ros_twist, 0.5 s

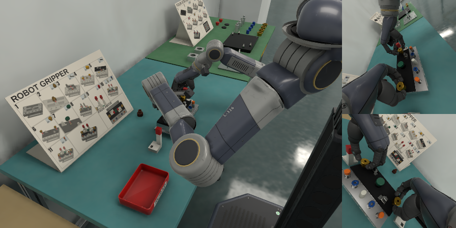R 473 -80 100, -1 -1 -100, 96 29 -1, 23, tips 14 27 124, 24 66 125, 6 64 124, -10 42 56, -22 42 51. L 473 81 99, 0 0 -100, -35 94 0, 22, tips 17 -29 124, 24 -65 125, 6 -66 125, -10 -42 57, -22 -41 52. Base. Camera 125 748 701, 35 -71 -62, -90 -44 1

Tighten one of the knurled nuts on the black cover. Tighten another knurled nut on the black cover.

right_twist: {linear: {x: 0.000, y: -0.002, z: 0.000}, angular: {x: 0.01, y: -0.01, z: 1.86}}
right_gripper: {position: 0.021}
right_thumb: {thumb_x: 0.000, thumb_y: 0.000, thumb_z: 0.000}
right_index: {index_x: 0.000, index_y: 0.000, index_z: 0.000}
right_middle: {middle_x: 0.000, middle_y: 0.000, middle_z: 0.000}
right_ring: {ring_x: 0.000, ring_y: 0.000, ring_z: 0.000}
right_little: {little_x: 0.000, little_y: 0.000, little_z: 0.000}
left_twist: {linear: {x: 0.001, y: -0.003, z: 0.001}, angular: {x: 0.01, y: 0.00, z: 1.87}}
left_gripper: {position: 0.021}
left_thumb: {thumb_x: 0.000, thumb_y: 0.000, thumb_z: 0.000}
left_index: {index_x: 0.000, index_y: 0.000, index_z: 0.000}
left_middle: {middle_x: 0.000, middle_y: 0.000, middle_z: 0.000}
left_ring: {ring_x: 0.000, ring_y: 0.000, ring_z: 0.000}
left_little: {little_x: 0.000, little_y: 0.000, little_z: 0.000}
cmd_vel: {linear: {x: 0.000, y: 0.000}, angular: {z: 0.000}}
